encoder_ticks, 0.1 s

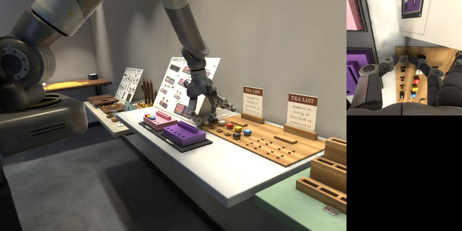R joints 31 43 34 104 -51 43 26, 632 -52 28, 12 -2 -99, 97 -19 12, 29, tips 0 -27 176, 30 125 157, 0 25 178, -30 125 157. Torso joints 782. Base. Camera -45 -681 327, 61 74 -29, 76 -65 -7
2400,2541,2430,3236,1464,2538,2344,29,0,-27,176,30,125,157,0,25,178,-30,125,157,782,0,0,2048

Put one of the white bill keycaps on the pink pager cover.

2400,2540,2430,3237,1463,2537,2345,23,0,-21,176,30,125,157,0,20,178,-30,124,158,782,0,0,2048
